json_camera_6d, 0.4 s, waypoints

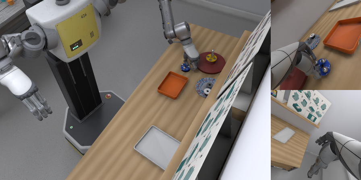R -330 41 879, 7 62 79, 73 51 -46, 104, tips 9 -10 133, 25 112 135, 7 113 135, -11 113 131. L 321 -136 1567, 8 63 77, -52 -64 57, 14, tips 16 -30 122, 18 -72 124, 7 -47 80, -11 -44 71. Base. Camera 1187, -7 -62 -78
{"right": {"position": [-0.330, 0.041, 0.879], "rotation": [0.683, -0.603, 0.412, 0.727, 0.507, -0.462], "gripper": 0.104, "thumb": [0.009, -0.010, 0.133], "index": [0.025, 0.112, 0.135], "middle": [0.007, 0.113, 0.135], "ring": [-0.011, 0.113, 0.131]}, "left": {"position": [0.321, -0.136, 1.567], "rotation": [-0.851, 0.446, -0.276, -0.519, -0.637, 0.570], "gripper": 0.014, "thumb": [0.016, -0.030, 0.122], "index": [0.018, -0.072, 0.124], "middle": [0.007, -0.047, 0.080], "ring": [-0.011, -0.044, 0.071]}, "base": [0.000, 0.000, 0.000]}

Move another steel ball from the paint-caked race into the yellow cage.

{"right": {"position": [-0.330, 0.041, 0.879], "rotation": [0.683, -0.604, 0.411, 0.727, 0.508, -0.461], "gripper": 0.104, "thumb": [0.009, -0.010, 0.133], "index": [0.025, 0.112, 0.135], "middle": [0.007, 0.113, 0.135], "ring": [-0.011, 0.113, 0.131]}, "left": {"position": [0.321, -0.136, 1.567], "rotation": [-0.851, 0.446, -0.276, -0.519, -0.637, 0.570], "gripper": 0.007, "thumb": [0.017, -0.033, 0.122], "index": [0.019, -0.067, 0.124], "middle": [0.007, -0.047, 0.079], "ring": [-0.011, -0.044, 0.071]}, "base": [0.000, 0.000, 0.000]}
